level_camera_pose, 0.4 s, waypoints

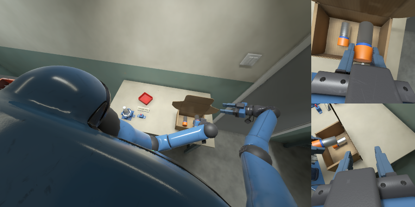R 483 634 376, -67 57 47, 57 0 82, 50. L 304 707 294, 12 84 53, 97 0 -22, 38. Base. Camera 849, 0 84 55, 100 0 0
R621659344433557547557500582050 L576677324512584553597500478038 B500500500

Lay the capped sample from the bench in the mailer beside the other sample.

L578689333507596528597500478028
